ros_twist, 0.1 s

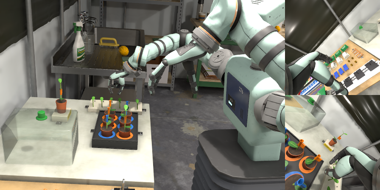R 498 -359 142, 3 -1 -100, 98 -21 3, 9, tips 13 24 104, 13 54 106, 6 37 62. L 410 303 433, 0 0 -100, -100 0 0, 81, tips 13 10 103, 18 -89 104, 3 -90 105. Base. Camera 584 955 704, -14 -91 -40, -99 13 7

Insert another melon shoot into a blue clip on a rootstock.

right_twist: {linear: {x: 0.034, y: -0.216, z: -0.084}, angular: {x: 0.00, y: 0.04, z: -0.03}}
right_gripper: {position: 0.009}
right_thumb: {thumb_x: 0.000, thumb_y: 0.000, thumb_z: 0.000}
right_index: {index_x: 0.000, index_y: 0.000, index_z: 0.000}
right_middle: {middle_x: 0.000, middle_y: 0.000, middle_z: 0.000}
left_twist: {linear: {x: 0.000, y: 0.000, z: 0.000}, angular: {x: 0.00, y: 0.00, z: 0.00}}
left_gripper: {position: 0.081}
left_thumb: {thumb_x: 0.000, thumb_y: 0.000, thumb_z: 0.000}
left_index: {index_x: 0.000, index_y: 0.000, index_z: 0.000}
left_middle: {middle_x: 0.000, middle_y: 0.000, middle_z: 0.000}
cmd_vel: {linear: {x: 0.000, y: 0.000}, angular: {z: 0.00}}
